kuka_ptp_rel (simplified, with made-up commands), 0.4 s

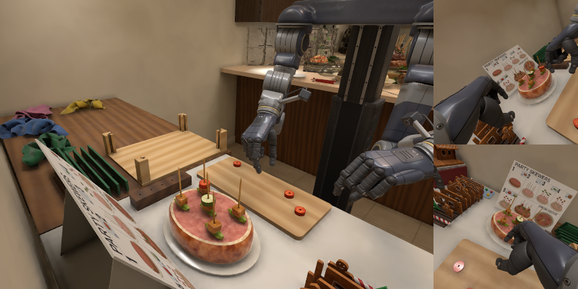R joints -7 18 -22 110 0 -87 36, 464 -10 150, 1 27 -96, 100 -1 1, 26, tips 15 18 124, 15 76 126, 7 44 74, -10 40 66, -22 39 60. L joints 6 19 26 105 51 -92 -44, 495 210 193, 27 -40 -88, -78 44 -44, 18, tips 15 -23 125, 16 -70 126, 6 -44 74, -10 -40 66, -22 -39 59. Torso joints 619. Base. Camera 965 328 489, -62 -66 -43, -73 68 1

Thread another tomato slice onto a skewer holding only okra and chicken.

R: PTP_REL {A1 -2.82, A2 -18.59, A3 -3.56, A4 5.62, A5 -9.51, A6 11.57, A7 4.59}
L: PTP_REL {A1 -0.01, A2 0.06, A3 -0.02, A4 -0.13, A5 -0.05, A6 0.04, A7 -0.03}
L: GRIP(18.6)
